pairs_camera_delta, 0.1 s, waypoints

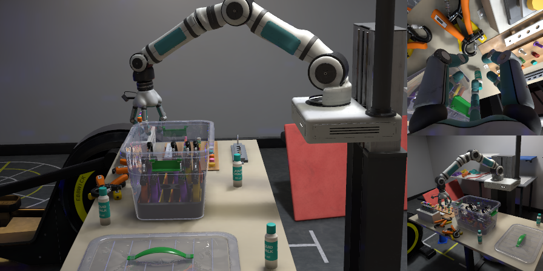R -194 -24 2212, 11 96 26, 99 -14 9, 52, tips 0 -34 147, 32 -11 147, 20 27 146, -20 28 147, -33 -11 147. Base. Camera 718, -3 -97 -26

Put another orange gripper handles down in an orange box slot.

position x=+11 y=+32 z=+5 rotation rx=+0.1 ry=-0.1 rz=-0.3 grip=+1 thumb thumb_x=+0 thumb_y=+0 thumb_z=+0 index index_x=-1 index_y=+0 index_z=+0 middle middle_x=-1 middle_y=+0 middle_z=+0 ring ring_x=+0 ring_y=+0 ring_z=+0 little little_x=+0 little_y=+0 little_z=+1 | base forward=+0 left=-1 turn_left=+0.0
